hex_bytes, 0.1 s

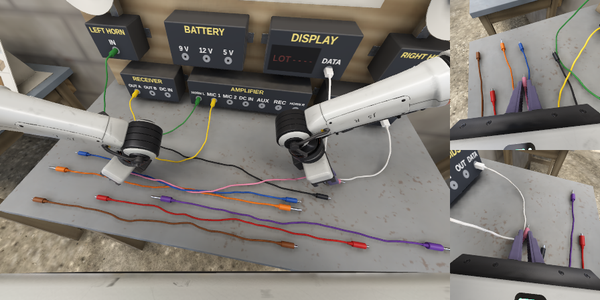R 297 459 244, 65 76 0, -1 1 -100, 12. L -305 463 278, -60 77 24, 37 0 93, 11. Base. Head 0 54. Camera 480, 0 80 59, 100 0 0

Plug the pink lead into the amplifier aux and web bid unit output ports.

800800800800800800FFF800800800800800800FFF800800800800800
